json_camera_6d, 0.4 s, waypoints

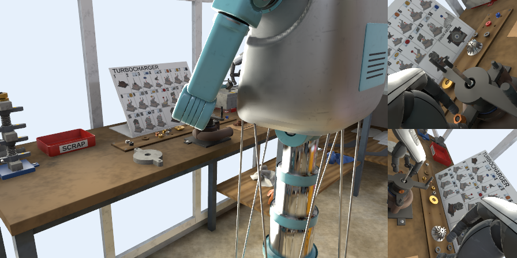R 191 -197 1321, 0 95 30, -100 -1 3, 11, tips 15 29 124, 15 65 125, 6 44 75. L 14 -30 1172, 0 96 29, 40 27 -88, 8, tips 15 -30 125, 15 -64 126, 6 -43 74. Base. Camera 406, 0 -95 -30
{"right": {"position": [0.191, -0.197, 1.321], "rotation": [-0.027, 0.298, -0.954, -1.000, -0.009, 0.025], "gripper": 0.011, "thumb": [0.015, 0.029, 0.124], "index": [0.015, 0.065, 0.125], "middle": [0.006, 0.044, 0.075]}, "left": {"position": [0.014, -0.030, 1.172], "rotation": [0.917, -0.112, 0.382, 0.398, 0.268, -0.877], "gripper": 0.008, "thumb": [0.015, -0.030, 0.125], "index": [0.015, -0.064, 0.126], "middle": [0.006, -0.043, 0.074]}, "base": [0.000, 0.000, 0.000]}

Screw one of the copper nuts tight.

{"right": {"position": [0.192, -0.197, 1.321], "rotation": [-0.033, 0.299, -0.954, -0.999, -0.017, 0.029], "gripper": 0.010, "thumb": [0.015, 0.029, 0.124], "index": [0.015, 0.065, 0.125], "middle": [0.006, 0.044, 0.074]}, "left": {"position": [0.002, -0.032, 1.180], "rotation": [0.916, -0.115, 0.384, 0.401, 0.268, -0.876], "gripper": 0.000, "thumb": [0.015, -0.030, 0.125], "index": [0.015, -0.065, 0.126], "middle": [0.006, -0.043, 0.073]}, "base": [0.000, 0.000, 0.000]}
